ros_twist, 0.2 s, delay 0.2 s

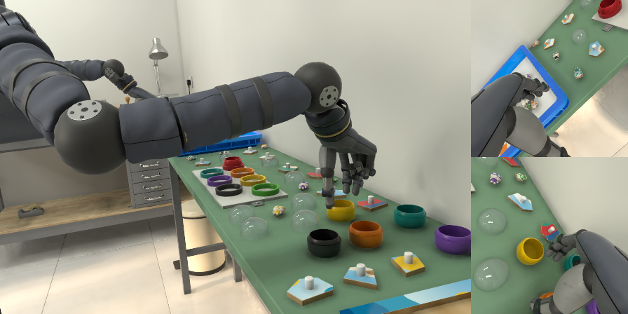R 537 -546 71, 0 0 -100, 95 32 0, 65, tips 16 7 124, 24 86 125, 6 87 125, -10 40 66, -21 39 59. L 470 309 135, 0 0 -100, -91 42 0, 96, tips 15 12 123, 21 -106 124, 4 -106 125, -13 -107 122, -28 -104 102. Base. Camera 63 -1027 301, 47 85 -22, 86 -50 -8

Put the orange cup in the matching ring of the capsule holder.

right_twist: {linear: {x: -0.008, y: -0.064, z: 0.004}, angular: {x: -0.03, y: -0.01, z: 0.03}}
right_gripper: {position: 0.065}
right_thumb: {thumb_x: 0.000, thumb_y: 0.000, thumb_z: 0.000}
right_index: {index_x: 0.000, index_y: 0.000, index_z: 0.000}
right_middle: {middle_x: 0.000, middle_y: 0.000, middle_z: 0.000}
right_ring: {ring_x: 0.000, ring_y: 0.000, ring_z: 0.000}
right_little: {little_x: 0.000, little_y: 0.000, little_z: 0.000}
left_twist: {linear: {x: 0.000, y: 0.000, z: 0.000}, angular: {x: 0.00, y: 0.00, z: 0.00}}
left_gripper: {position: 0.096}
left_thumb: {thumb_x: 0.000, thumb_y: 0.000, thumb_z: 0.000}
left_index: {index_x: 0.000, index_y: 0.000, index_z: 0.000}
left_middle: {middle_x: 0.000, middle_y: 0.000, middle_z: 0.000}
left_ring: {ring_x: 0.000, ring_y: 0.000, ring_z: 0.000}
left_little: {little_x: 0.000, little_y: 0.000, little_z: 0.000}
cmd_vel: {linear: {x: 0.000, y: 0.000}, angular: {z: 0.00}}
